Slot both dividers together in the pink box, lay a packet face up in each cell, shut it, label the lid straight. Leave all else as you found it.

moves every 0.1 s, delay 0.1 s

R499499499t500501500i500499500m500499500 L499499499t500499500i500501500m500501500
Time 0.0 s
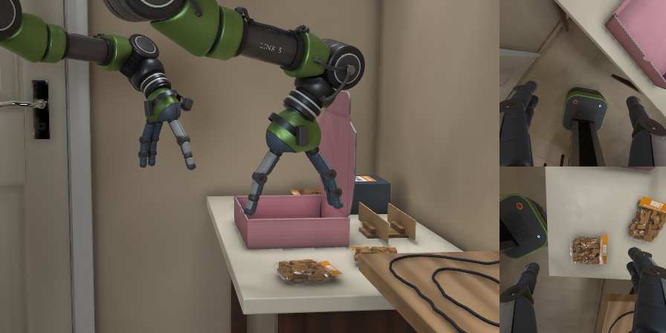C508 R521560559502600507596496529126t500425646i512574647m488574647e465476520 L461556651510600500569493428126t500575645i512426647m488426647e382481606

R501501503502492499500t500509500i500491500m500491500 L495491502502504495500t500491500i500509500m500509500
R503504508505478499500t500512500i500488500m500488500 L488477505505511486500t500492502i500502501m500502501
R505506514507466498500t500511500i500489500m500489500 L481462508509518477500t500488503i500508502m500508502
R505506517509458497500t500510499i500490499m500490499 L476452510513523471500t500497499i500504499m500504499
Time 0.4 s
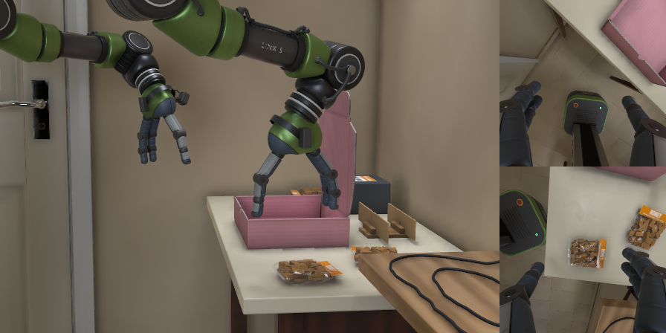C508 R522561560501599510591494541111t500435646i512563647m488563647e466475521 L459552652518598502563490423120t500568647i512430647m488430647e380482604

R502502517509455495500t500511500i500489500m500489500 L473446512517525468500i500503499m500503499
R499497517510454494500t500511500i500489500m500489500 L472444512520526467500t500501498i500501499m500501499
R496491516510454492500t500512500i500488500m500488500 L472443513523525467500t500499500i500501500m500501500
R492485516510454491500t500511500i500489500m500489500 L473444512526523467500t500488502i500510502m500510502
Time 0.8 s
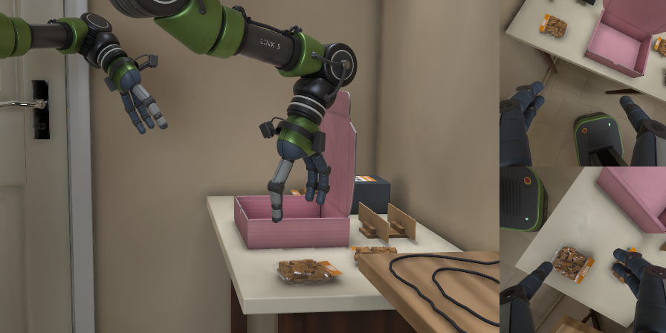C508 R523561567498597523553481583083t500449646i512549647m488549647e465475524 L450531657558581510530490405112t500565646i512435647m488435647e368484594

R488478515510454491500t500511500i500489500m500489500 L475447512526520469500t500499500i500503500m500503500
R485471515510455490500t500511500i500488500m500488500 L477452510525516473500t500494501i500504501m500504501
R483465514510455489500t500512500i500488500m500488500 L483464508519511480500t500488501i500508501m500509501
R481460514510455488500t500512500i500488500m500488500 L490479504t500503499i500498499m500498499
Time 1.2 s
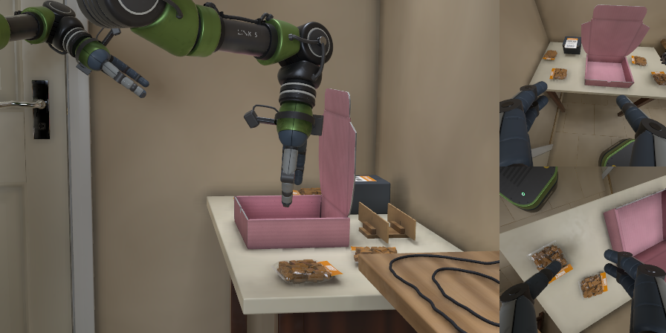C508 R520554572495595531508469595059t500461646i512537647m488537647e457478521 L444516661581557514511509401101t500559647i512441648m488441648e366484590

R481457513510455488500t500512500i500488500m500488500 L496492501505502495500
R481455513511456487500t500504499i500497499m500497499 Lt500510498
R482454513512456487500t500512497i500490498m500490498
R483453513513456487500t500503499i500497499m500497499
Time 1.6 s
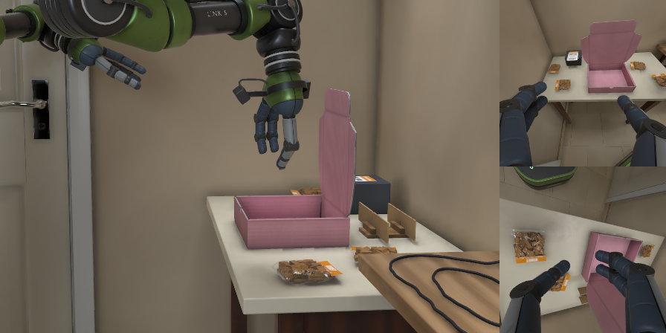C508 R513539577491592539456461581037t500472645i512527646m488527646e447482515 L443513662585550515509515402106t500562646i512439647m488439647e365484589

R484453514513456486500t500511497i500491498m500491498
R485453514514457485500t500498501i500501501m500501501
R486454516515458485500t500505499i500496499m500496499
R487455516516458485500t500496502i500502501m500502501
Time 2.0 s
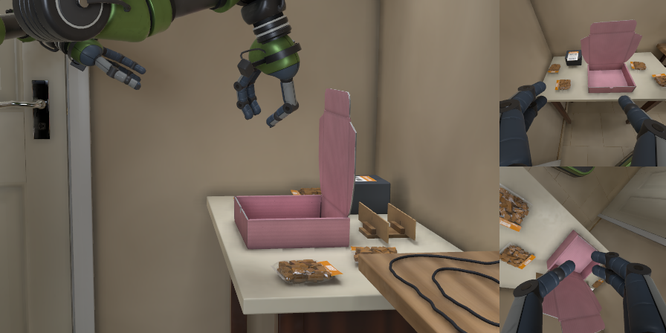C508 R508524583484587546417463542025t500479644i512521646m488521646e439483509 L443513661585550515509515402107t500563646i512439647m488439647e365484588

R487455517517459484500i500502501m500502501
R487455517519459483500
R487456518520461483500
R487458517520463483500
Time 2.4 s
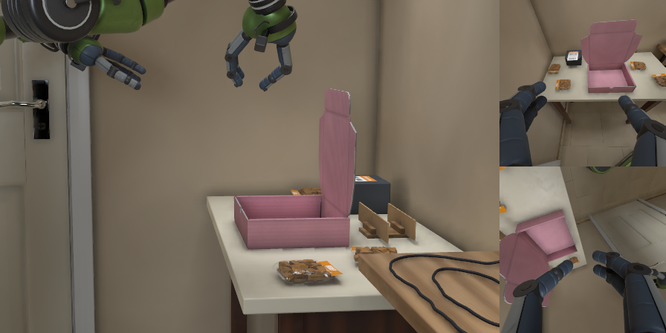C508 R504508589476582552403477491029t500477645i512523646m488523646e436484506 L443513662585550515509515402107t500563646i512439647m488439647e365484589

R489468513515472487500
R493481507509484492500
R497492503504493497500
hold
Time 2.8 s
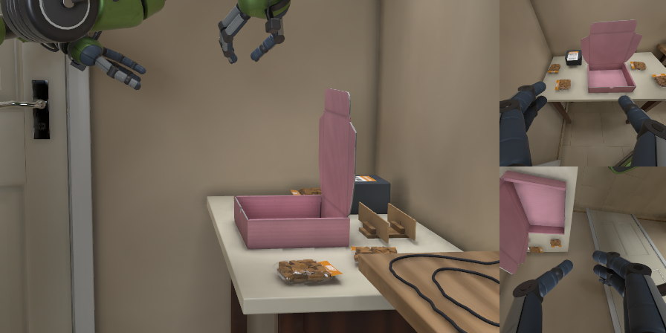C508 R501498594471577557408494461029t500477645i512523647m488523647e436484506 L443513662585550515509515402107t500563646i512439647m488439647e365484589

hold
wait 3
R498499498 L499499499
hold
hold
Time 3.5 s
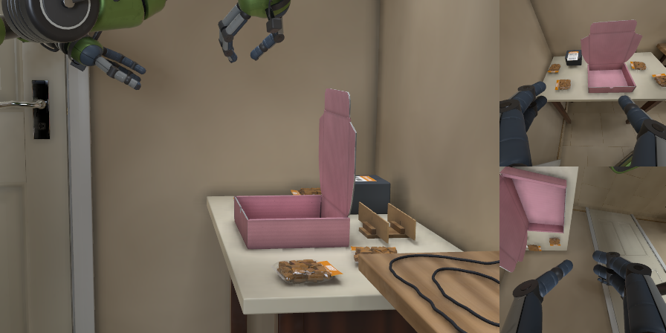C508 R501498594470576557409494459029t500477645i512523647m488523647e436484506 L443513662585550515509515402107t500563646i512439647m488439647e365484589

L499499499
hold
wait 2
B506502496
B516505490
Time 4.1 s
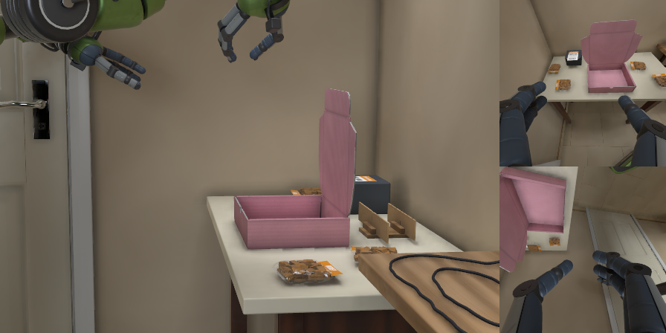C508 R500498593470576557409494460029t500477645i512523647m488523647e436484505 L443513661585550515509515402107t500563646i512439647m488439647e365484588

B527508483
R503502503 B537510477
B545512471
L503502503 B551513468
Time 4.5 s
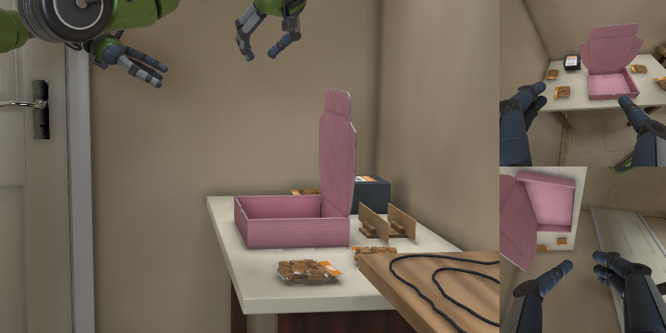C508 R511498596473576559407495465029t500477645i512523647m488523647e441484511 L457512667586549511503515401107t500563646i512439647m488439647e374484598

B554514465
B556514464
B555514465
B551513467
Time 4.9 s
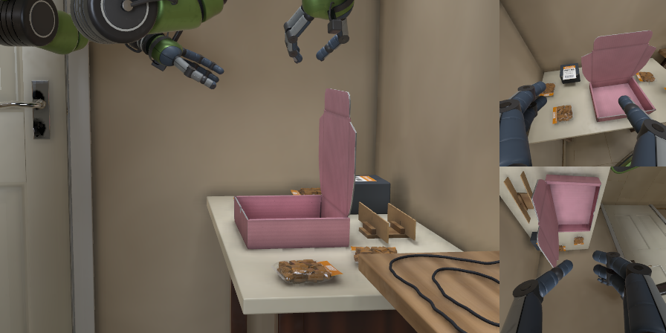C508 R533498602479577561403494475029t500477645i512523647m488523647e454484523 L487513678587550501493515401107t500563646i512439647m488439647e396484616

B546512470
B540511474
B531509480
B521506486
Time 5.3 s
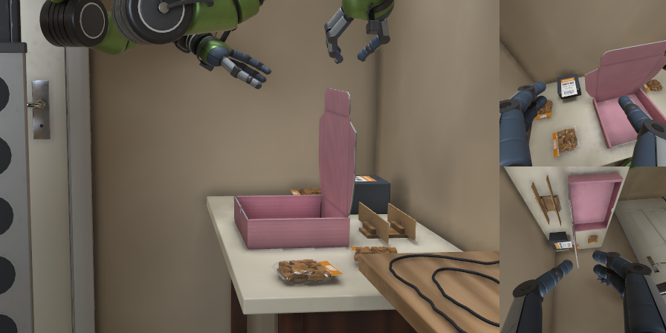C508 R551499604484577562402494483029t500477645i512523647m488523647e466484533 L511513684586550494485515402107t500563646i512439647m488439647e416484630

B510503493
hold
hold
hold
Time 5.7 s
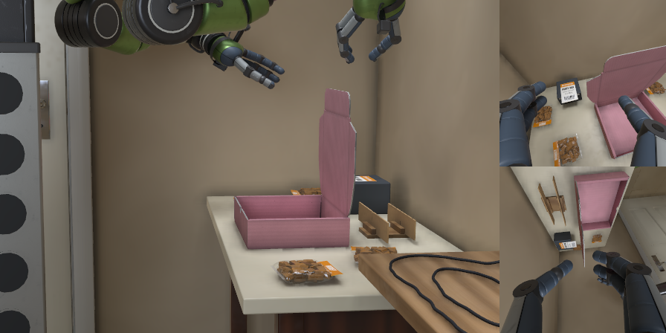C508 R554498604486577563401494485029t500477645i512523647m488523647e469484535 L516513684586550493483515403107t500563646i512439647m488439647e422484634

hold
hold
hold
hold
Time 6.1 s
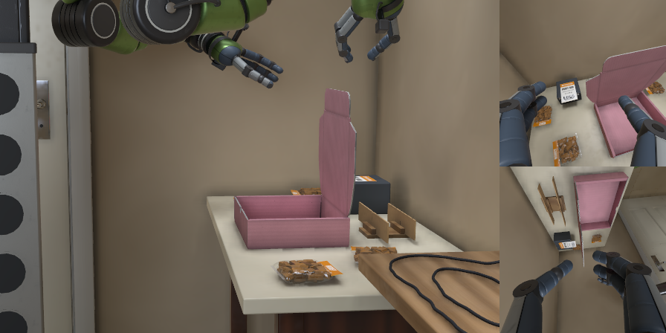C508 R554498604486576563401494485029t500477645i512523647m488523647e470484535 L516513684586550493483515403107t500563646i512439647m488439647e422484634

hold
hold
L498499499
R500503499e502504501 L500503499e501504501
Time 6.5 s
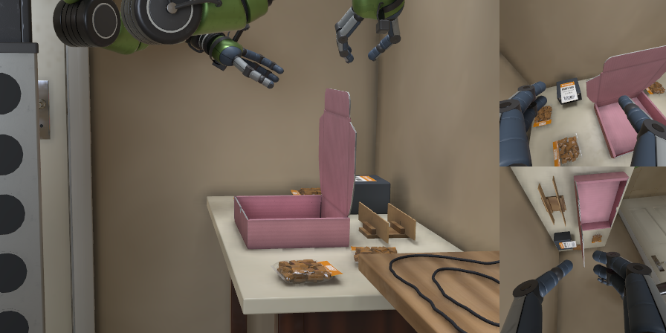C508 R554498604486576563401494485029t500477645i512523647m488523647e469484535 L516512684586550493483515403107t500563646i512439647m488439647e423484634

R501509500e502509501 L500509500e501510501
R501517500e501517500 L500517500e500517501
R499523500e500522500 L500523500e500522500
R498529499e499525499 L499528499e500525500
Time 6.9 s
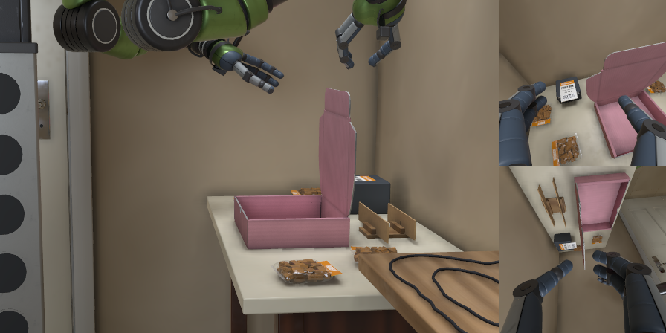C508 R555502604486577563401494485029t500477645i512523647m488523647e470486535 L516516685586550493483515403107t500563646i512439647m488439647e423486634

R498531499e498526499 L499530499e500526500
R499529499e499526500 L498529499e500526500
R499527499e500526500 L499528499e500526501
R499526500e501526500 L499527500e500526501
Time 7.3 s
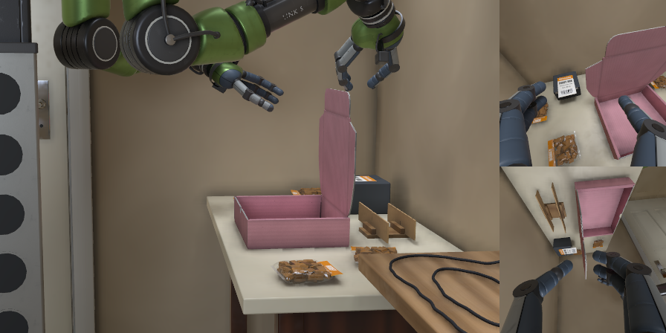C508 R554512604486576563401494485029t500477645i512523647m488523647e469495535 L516526684586550493483515403107t500563646i512439647m488439647e423495634

R499525500e501526500 L500525500e500526501
R499525500e501526500 L499525500e500526501
R499524499e501526500 L499524499e500526500
R499525499e501526500 L499525499e500526500
